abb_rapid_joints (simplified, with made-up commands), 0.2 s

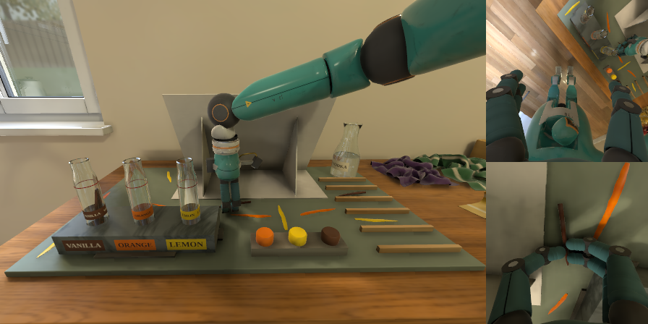R joints 65 64 -70 84 -97 72 67, 489 -338 11, -1 0 -100, -85 53 1, 0, tips 0 -10 129, 12 7 131, -12 7 131. L joints 122 32 -67 71 -69 107 -19, 439 -21 429, 1 0 -100, 0 -100 0, 126, tips 0 75 145, 12 -74 147, -12 -74 147. Torso joints 479. Base. Head -46 21. Camera 173 -66 292, 65 -67 -36, -72 -70 0
T_ROB_R: MoveAbsJ [64.7,64.3,-70.4,84.5,-97.2,72.1,66.6], v10, fine, tool0;
T_ROB_R: g_MoveTo 0.4;
T_ROB_R: Set_thumb [0.0,-10.5,129.3];
T_ROB_R: Set_index [11.5,7.0,130.7];
T_ROB_R: Set_middle [-11.5,7.1,130.5];
T_ROB_L: MoveAbsJ [121.8,32.1,-66.9,71.5,-69.0,107.4,-18.8], v10, fine, tool0;
T_ROB_L: g_MoveTo 126.1;
T_ROB_L: Set_thumb [0.0,75.1,145.4];
T_ROB_L: Set_index [11.5,-74.0,146.6];
T_ROB_L: Set_middle [-11.5,-74.0,146.6];
Set_torso [479.1];
Set_base [0.0,0.0,0.0];
Set_head [-45.8,21.1];

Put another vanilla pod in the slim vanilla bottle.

T_ROB_R: MoveAbsJ [64.7,64.2,-70.4,84.4,-97.2,72.0,66.5], v10, fine, tool0;
T_ROB_R: g_MoveTo 0.0;
T_ROB_R: Set_thumb [0.0,-9.5,128.4];
T_ROB_R: Set_index [11.5,6.0,129.7];
T_ROB_R: Set_middle [-11.5,6.1,129.5];
T_ROB_L: MoveAbsJ [121.9,32.0,-66.9,71.4,-69.0,107.4,-18.8], v10, fine, tool0;
Set_head [-45.7,21.0];
